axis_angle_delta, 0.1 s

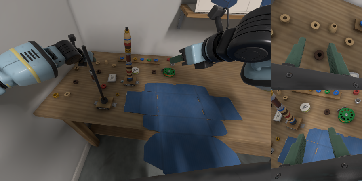R 536 -202 1041, 73 21 -65, 29 -96 1, 44. L 781 209 908, 77 -6 -64, -8 -100 0, 43. Base. Head -6 49. Camera 209 -8 1255, 66 -7 -75, -10 -99 0

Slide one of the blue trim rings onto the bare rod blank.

right position: 0.0 0.0 0.0
left position: 0.0 0.0 0.0; rotation: 0.52 0.86 -0.02 0.1
base: 0.0 0.0 -0.1
head: 0.0 -0.1
